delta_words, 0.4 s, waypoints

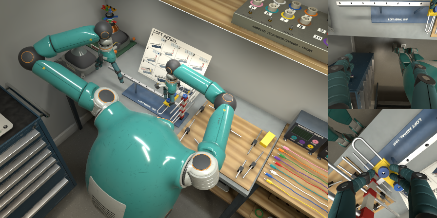R 89 1037 880, -1 100 -1, -26 0 97, 32, tips 0 -25 145, 12 24 146, -12 23 147. L -205 852 877, 0 100 0, 80 0 -60, 126, tips 0 75 145, 12 -74 147, -12 -74 147. Base. Camera 1186, 5 78 62, 100 -6 0

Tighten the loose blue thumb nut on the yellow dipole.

R right 2 away 1 ccw 51 close 1t500500500i500500500m500500500 L right 0 B500500500
